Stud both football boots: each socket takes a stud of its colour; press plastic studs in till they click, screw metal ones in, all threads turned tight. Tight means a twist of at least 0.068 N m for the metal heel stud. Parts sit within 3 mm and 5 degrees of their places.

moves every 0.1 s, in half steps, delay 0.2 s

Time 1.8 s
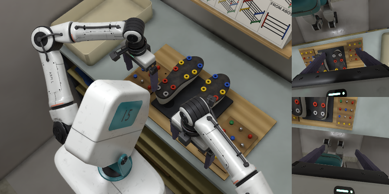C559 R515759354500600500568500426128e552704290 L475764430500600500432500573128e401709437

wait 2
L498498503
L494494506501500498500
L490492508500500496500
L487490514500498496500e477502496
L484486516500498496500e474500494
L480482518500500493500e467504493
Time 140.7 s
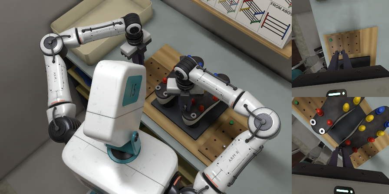C559 R514794413500600500595500468016e566722358 L469795470500600500571500570016e397733449

R500496500500610500500 L500458500
R500496500500610500500 L500468500
R500496500502610501500e484468488 L500478500
R500496500500610500500 L500488500
R500494500500606500500 L500492500500496500500
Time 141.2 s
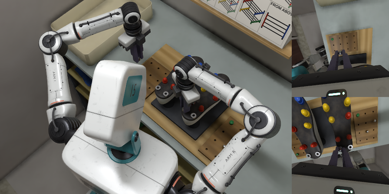C559 R514794413500600500521500402016e562715356 L469785470500600500571500570016e398729448

R500494500500592500500e480470491 L500496500500472500500
R500494500500572500500 L500498500500444500500
R499494502501542498500 L500500500500420500500e500488496
L500502500500404500500
L500500500500396500500e500486493
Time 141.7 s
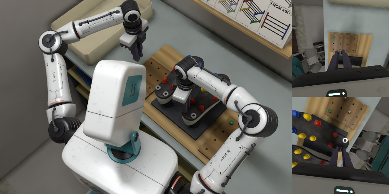C559 R514794413500600499449500414016e558708354 L469784470500600500540500592016e398728447

R500494500502500501500 L498500499500394500500
L500500500500394500500e500484493
L501500498500396500500
L500500500500396500500
L498500499500394500500e500486493
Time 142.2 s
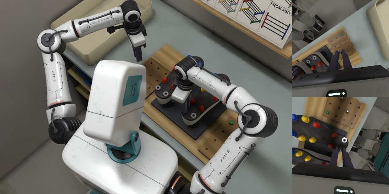C559 R514794413500600500448500414016e558708354 L469784470500600500446500584016e398724446

L500498500498394499500
L501500498500394500500e501482491
L500500500500394500500
L500500500500394500500e502482489
L498500499500394500500
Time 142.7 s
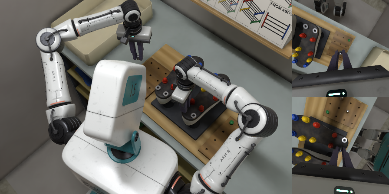C559 R514794413500600500449500414016e558708354 L469784470500600500400500501016e399720444

L500498500500398500500
L500498500500412500500e503482490
L498500499500430500500
L501500498501460498500
L500500500
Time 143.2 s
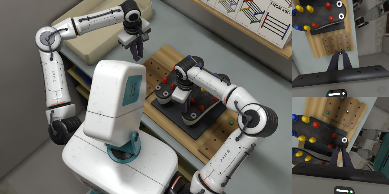C559 R514794413500600500449500414016e558708354 L469784470500600500434500425016e399715441

L497500501500498500500
L498500499
hold
R500494500500500500510
R500494500500500500508
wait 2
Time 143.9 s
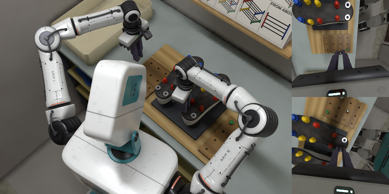C559 R514794413500600500449500414016e558708354 L469784470501600500439500421016e399715441

R498502499498496499500
R500504500500472500500
R500502500500444500500
R501500498500420500500
R501500498500404500500e517524507
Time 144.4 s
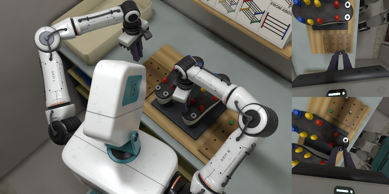C559 R514793413500600500468500405024e559710355 L469784470501600500439500421016e399715441

R501502498500396500500
R500502500500394500500
R500502500498394499500e513526510
R500500500499394497500
R500500500500394500500
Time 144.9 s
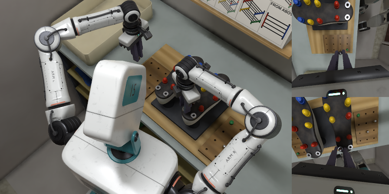C559 R514793413500600500558500419024e564718357 L469784470501600500439500421016e399715441

R500500500500396500500e510526506
R500502500500396500500
R498500499500394500500e508522507
R500500500500394500500
R500500500500394500500
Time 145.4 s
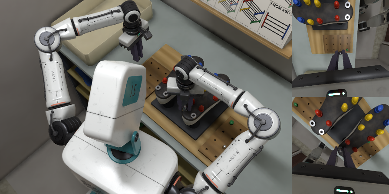C559 R514793413500600500600500504024e567725359 L469784470501600500439500421016e399716441

R500502500500394500500e505520507
R502500501501394498500
R500500500501394498500
R500502500500396500500e503520506
R500500500500396500500
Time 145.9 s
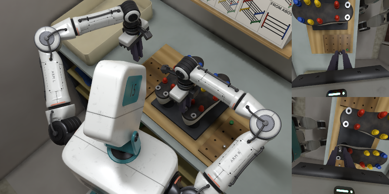C559 R514793413500600500551500586024e569731361 L469784470501600500439500421016e399715441

R500500500500394500500
R500500500500394500500e503520506
R500502500500394500500
R500500500500394500500e501516505
R500500500500394500500
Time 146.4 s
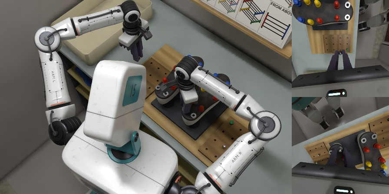C559 R514794413500600500456500590024e570737363 L469784470501600500439500421016e399715441

R500500500500394500500e500512504
R500502500501398498500
R500500500500412500500
R498500499500430500500
R500500500500460500500
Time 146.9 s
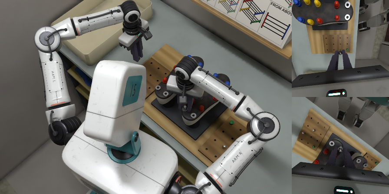C559 R514794413500600500402500517024e570741364 L469784470501600500439500421016e399715441

hold
R500500500500498500500
R500502500500500500476
hold
R500500500
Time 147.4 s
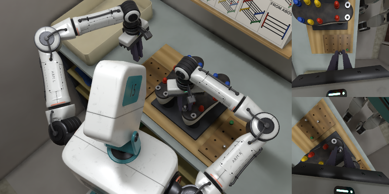C559 R514794413500600500400500499024e570742364 L469784470501600500439500421016e399715441

hold
hold
hold
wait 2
R500500500500528500500e499488497
R500500500500556500500
